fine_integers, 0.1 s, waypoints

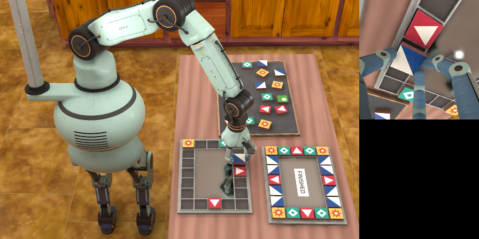R -274 -499 802, 0 2 -100, -3 100 2, 32, tips 0 -44 146, 12 7 146, -12 8 146. Base. Camera -1450 -435 2104, 72 7 -69, 6 -100 -4
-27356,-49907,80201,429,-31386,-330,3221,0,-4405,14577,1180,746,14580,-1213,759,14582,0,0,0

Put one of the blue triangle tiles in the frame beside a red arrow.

-27355,-49907,79801,475,-31442,-284,1719,0,-3487,14391,977,208,14375,-992,221,14365,7,26,3
